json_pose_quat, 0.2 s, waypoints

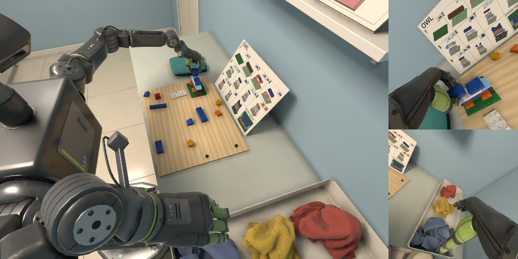R 370 -261 414, 0 0 -100, 100 0 0, 96, tips 15 -12 123, 21 106 124, 4 106 125, -13 107 122, -28 104 102. L 509 573 128, 0 0 -100, -99 -10 0, 26, tips 14 -28 124, 24 -68 125, 5 -68 125, -11 -43 56, -22 -42 51. Base. Camera 377 -349 820, 7 59 -80, 99 -16 -3
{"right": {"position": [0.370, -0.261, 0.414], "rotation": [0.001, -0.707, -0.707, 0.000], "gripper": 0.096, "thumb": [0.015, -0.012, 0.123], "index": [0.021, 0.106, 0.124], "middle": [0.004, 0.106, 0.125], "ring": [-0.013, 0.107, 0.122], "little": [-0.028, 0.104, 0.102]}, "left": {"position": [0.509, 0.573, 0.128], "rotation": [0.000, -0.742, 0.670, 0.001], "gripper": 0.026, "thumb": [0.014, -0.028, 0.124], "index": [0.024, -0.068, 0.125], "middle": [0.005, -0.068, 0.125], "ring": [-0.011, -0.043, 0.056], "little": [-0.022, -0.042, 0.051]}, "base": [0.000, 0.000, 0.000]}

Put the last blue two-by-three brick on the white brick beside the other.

{"left": {"position": [0.510, 0.572, 0.124], "rotation": [0.002, -0.739, 0.673, -0.009], "gripper": 0.011, "thumb": [0.017, -0.058, 0.112], "index": [0.022, -0.053, 0.120], "middle": [0.005, -0.053, 0.118], "little": [-0.022, -0.041, 0.051]}}
